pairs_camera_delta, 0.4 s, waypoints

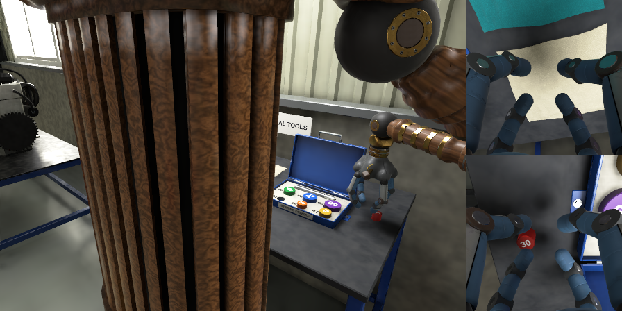R 474 166 1007, -1 94 35, -10 -35 93, 51, tips 0 -36 179, 35 0 179, 0 35 179, -35 0 179. L 43 -41 1294, -1 93 36, -99 -5 12, 53, tips 0 36 179, 36 0 179, 0 -36 179, -36 0 179. Base. Camera 579, 1 -93 -36

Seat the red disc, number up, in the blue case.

R: position x=+42 y=+21 z=+11 rotation rx=+0.0 ry=-0.3 rz=-0.4 grip=-1 thumb thumb_x=+0 thumb_y=+1 thumb_z=+0 index index_x=+0 index_y=+0 index_z=+0 middle middle_x=+0 middle_y=+0 middle_z=+0 ring ring_x=+0 ring_y=+0 ring_z=+0 | L: position x=+0 y=-1 z=+0 grip=-1 thumb thumb_x=+0 thumb_y=+0 thumb_z=+0 index index_x=+0 index_y=+0 index_z=+0 middle middle_x=+0 middle_y=+0 middle_z=+0 ring ring_x=-1 ring_y=+0 ring_z=+0 | base forward=+0 left=+0 turn_left=+0.0
